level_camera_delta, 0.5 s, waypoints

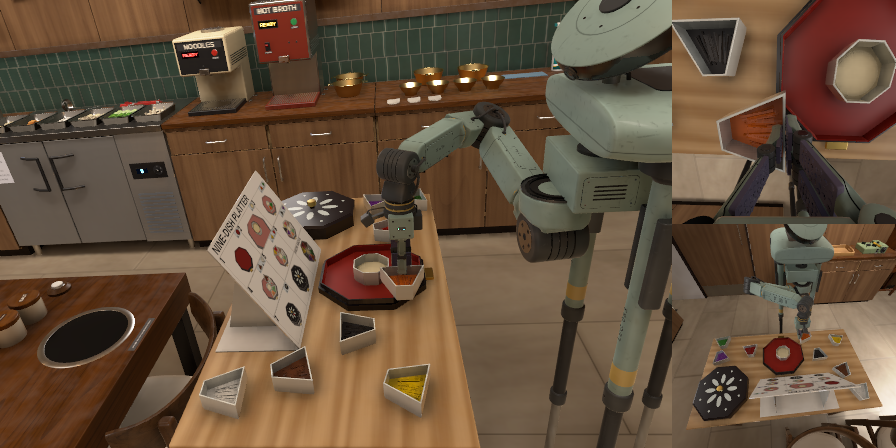R 89 619 949, -1 100 0, 5 0 100, 3. Base. Camera 731, -5 46 89, 99 10 0

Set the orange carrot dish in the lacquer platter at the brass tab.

R535500574499617501498 B500500500
